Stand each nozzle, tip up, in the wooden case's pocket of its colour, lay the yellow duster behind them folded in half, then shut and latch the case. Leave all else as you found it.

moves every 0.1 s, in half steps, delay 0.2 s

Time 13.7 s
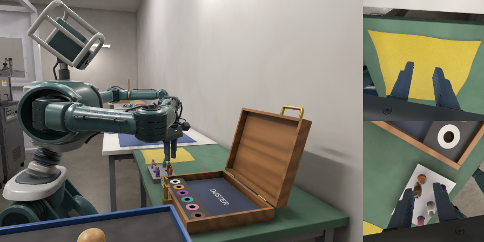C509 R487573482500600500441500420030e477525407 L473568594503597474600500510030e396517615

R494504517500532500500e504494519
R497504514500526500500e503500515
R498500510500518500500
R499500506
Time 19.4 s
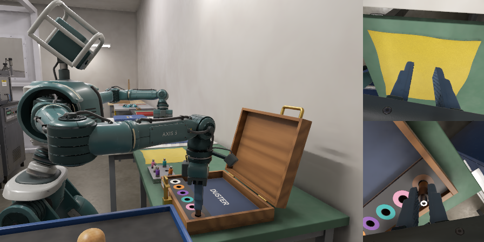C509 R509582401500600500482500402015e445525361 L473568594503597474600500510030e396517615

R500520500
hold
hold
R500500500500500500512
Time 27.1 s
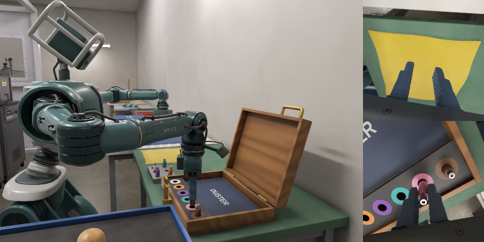C509 R505580413500600500492500400015e449525363 L473568594503597474600500510030e396517615

R500506502
R500512502500500502500
R500516502
R500518500
R500522500
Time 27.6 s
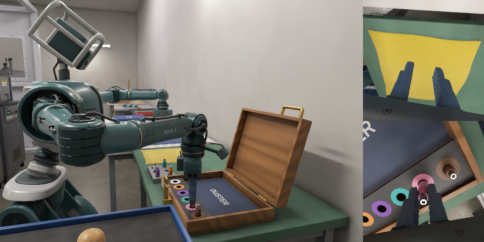C509 R505582413499600499492499400015e449526364 L473568594503597474600500510030e396517615

R500524500
R500516500
hold
hold
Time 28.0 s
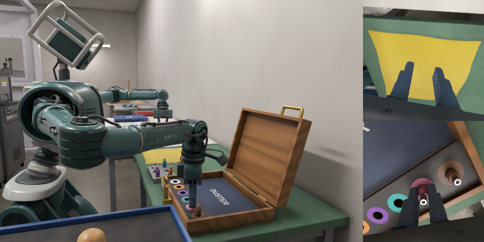C509 R505586413499600500492499400015e449527364 L473568594503597474600500510030e396517615

R500500500500500500512
hold
hold
hold
R500490500
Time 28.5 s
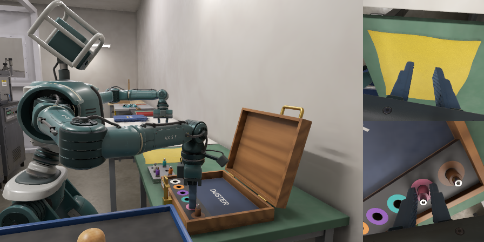C509 R505586413500600500492500400025e449527364 L473568594503597474600500510030e396517615

R500470500
R497450512500498500503
R491442533500496500500
R483454560500494500500
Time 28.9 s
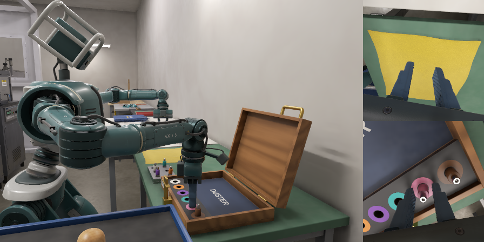C509 R505582413500600499492499400027e449526364 L473568594503597474600500510030e396517615

R477480581500492500500
R474498595500490500500
R473504598500488500500e545502547
R470504600500488500500e545500548
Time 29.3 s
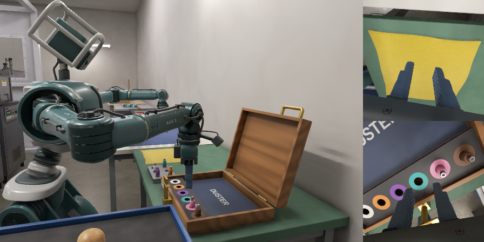C509 R502575427500600500497500400030e456526370 L473568594503597474600500510030e396517615

R471504598500490500500e546502555
R471504598500490500500e546506563
R473502598500488500500e545504569
R473504597502488500500e541502574
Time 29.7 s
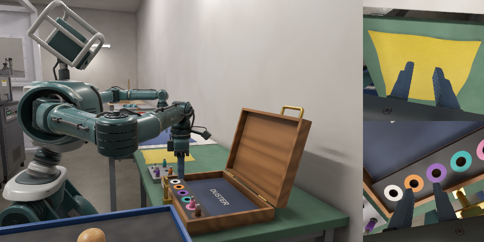C509 R496576446500600499505499400030e464526378 L472569594503597474600500510030e396517615

R473504597502490500500
R473504598500490500500
R473504598500488500500
R473504598500488500500
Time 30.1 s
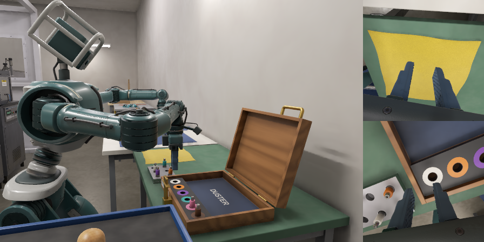C509 R490576469500600500514500401030e475527399 L473568594503597474600500510030e396517615

R473504598502490500500
R473502597502490500500
R474502593500490500500
R477502577500492500500e502494576
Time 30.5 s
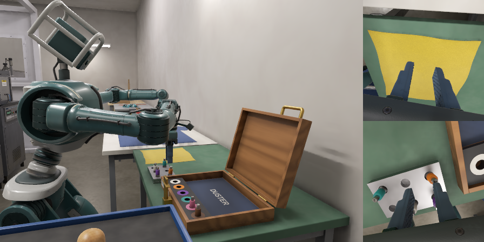C509 R485577488500600499521499402030e478528413 L473568594503597474600500510030e396517615

R484502558502494498500
R491502533502496498500
R497502514
hold
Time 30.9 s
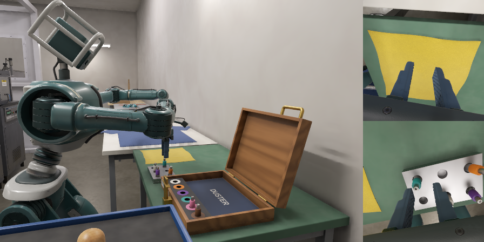C509 R480577504500600499527499404030e479527430 L473568594503597474600500510030e396517615

hold
hold
R500520500
R500540500
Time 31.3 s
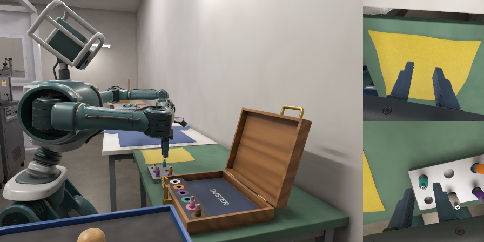C509 R480578506501600500528500404030e479527431 L473568594503597474600500510030e396517615

R500548500
R502540498
R500524500
hold
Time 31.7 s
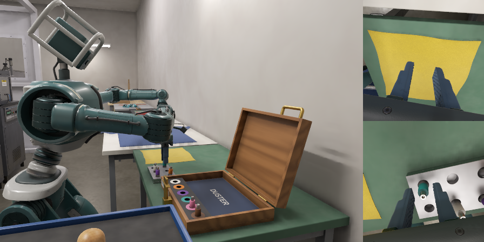C509 R480585506500600500528500404030e479531431 L473568594503597474600500510030e396517615

hold
R500500500500500502480
hold
hold
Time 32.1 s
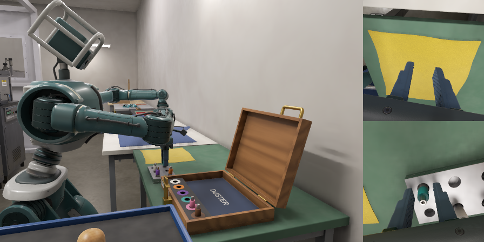C509 R480587506500600500528500404030e478533431 L473568594503597474600500510030e396517615

hold
hold
hold
R500476500
R500450498500500498490
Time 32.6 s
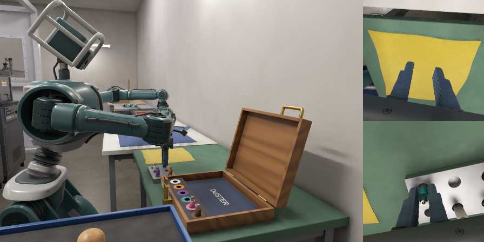C509 R480587506500600500527500404015e478533431 L473568594503597474600500510030e396517615

R503426484
R507420467498502500500e505456475
R518442436500506502500e504464444
R526476409500508502500
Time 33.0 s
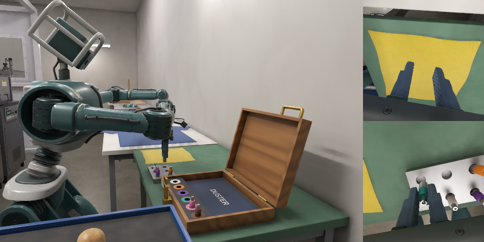C509 R480576504501600500527500404015e479528430 L473568594503597474600500510030e396517615

R529496394500510500500
R529500392500510500500
R528500396500508500500
R530500396498508502500
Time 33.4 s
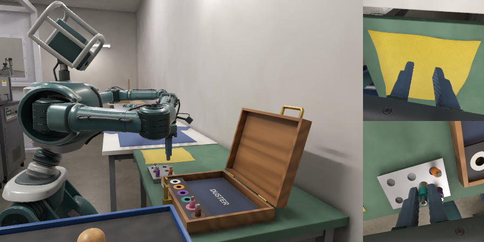C509 R485571485500600500521500402015e478524413 L473568594503597474600500510030e396517615

R530502396498510502500
R529500394500510500500e459496414
R529500392500510500500e454494417
R530500396500508500500e453492424
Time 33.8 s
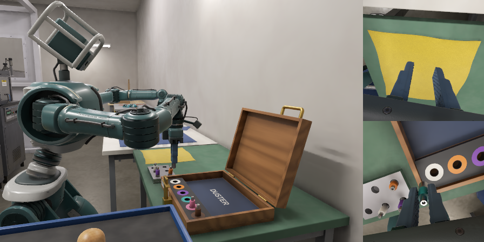C509 R493571459500600500514500401015e470525388 L473568594503597474600500510030e396517615

R530500396498510500500
R530500398498510500500
R527516403500508500500
R524532417500506500500
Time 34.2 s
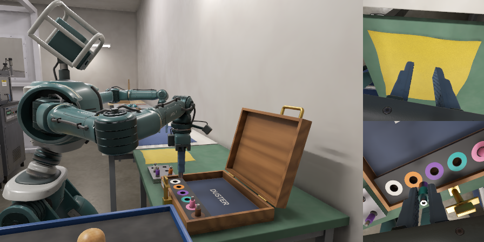C509 R498571439500600499507500400015e462524376 L473569594503597474600500510030e396517615

R516542446
R507540479498502500500
R501526496
hold
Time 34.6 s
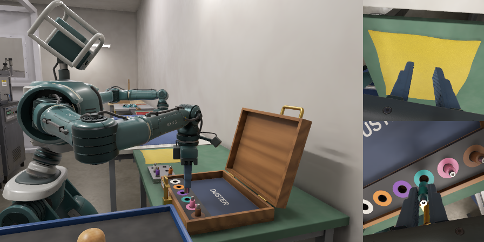C509 R502578425499600500504500400015e454526368 L473568594503597474600500510030e396517615

hold
hold
R502506502
R502514502
R502518500
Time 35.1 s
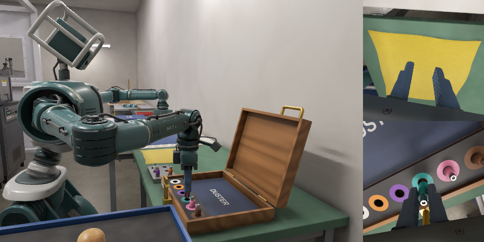C509 R502580425500600499504499400015e454527368 L473568594503597474600500510030e396517615

R502518500
R500522500
R498524500
R500516500
